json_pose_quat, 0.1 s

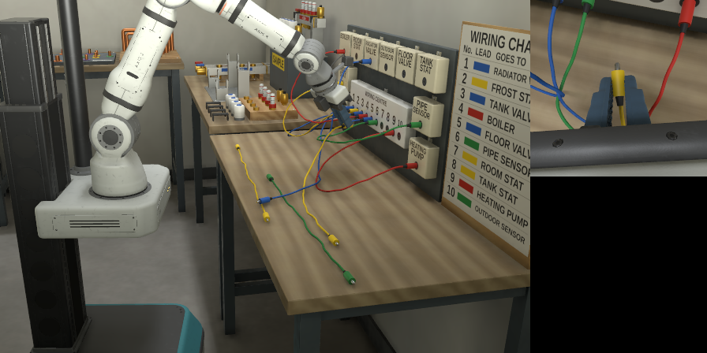R 673 59 144, 50 27 -82, 48 -88 -1, 12. Base. Camera 417 -1463 526, 2 94 -33, 100 -2 0
{"arm": {"position": [0.673, 0.059, 0.144], "rotation": [0.075, -0.926, -0.234, -0.287], "gripper": 0.012}, "base": [0.000, 0.000, 0.000]}

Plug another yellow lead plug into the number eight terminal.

{"arm": {"position": [0.703, 0.055, 0.140], "rotation": [0.047, -0.942, -0.154, -0.293], "gripper": 0.000}}
